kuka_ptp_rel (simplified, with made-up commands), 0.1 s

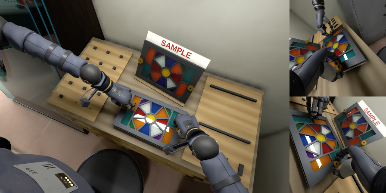R joints 82 70 -98 121 70 -41 14, 467 -219 45, 0 0 -100, 73 68 0, 30, tips 15 24 124, 24 69 125, 7 69 125, -10 40 66, -22 39 58. L joints 101 38 -122 117 84 -27 4, 428 42 45, 0 0 -100, -25 97 0, 29, tips 15 -24 125, 24 -69 125, 7 -69 125, -10 -40 65, -21 -39 59. Torso joints 672. Base. Camera 270 -194 708, 34 25 -91, 54 -84 -3

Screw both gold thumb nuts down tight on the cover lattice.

R: PTP_REL {A1 0.15, A2 -0.34, A3 0.02, A4 -1.06, A5 3.81, A6 0.14, A7 -5.75}
R: GRIP(29.8)
L: PTP_REL {A1 -2.02, A2 0.86, A3 2.27, A4 1.69, A5 -7.97, A6 -3.85, A7 11.11}
